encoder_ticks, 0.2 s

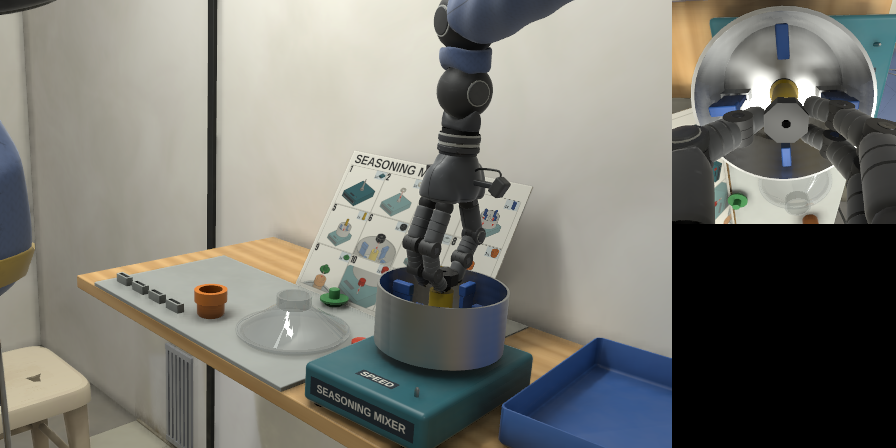R joints 108 59 -121 110 -73 4 -21, 679 -427 190, -2 2 -100, -94 34 2, 34, tips 0 -28 177, 15 28 178, -15 28 178. Torso joints 844. Base. Camera -327 -744 523, 87 43 -25, 45 -89 5
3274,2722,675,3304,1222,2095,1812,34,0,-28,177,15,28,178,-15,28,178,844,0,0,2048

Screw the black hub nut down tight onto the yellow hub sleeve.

3257,2734,701,3306,1213,2088,2079,19,0,-17,173,15,18,175,-15,21,176,844,0,0,2048
